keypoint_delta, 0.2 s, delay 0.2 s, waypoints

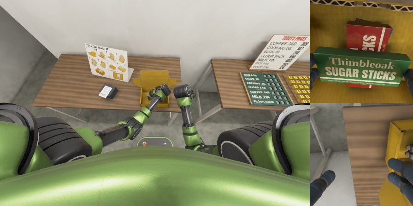R 222 713 371, 0 94 35, -100 0 -1, 77, tips 0 -47 145, 12 46 147, -12 46 147. L -3 853 444, 0 96 28, -100 0 1, 125, tips 0 72 146, 12 -70 147, -12 -70 147. Base. Head 0 66. Camera 910, 0 91 41, 100 0 0

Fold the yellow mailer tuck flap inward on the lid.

R499506501477506496497494501t500508500i500492500m500492500 L500488500496501499505501499t500503500i500497500m500497500 B500500501
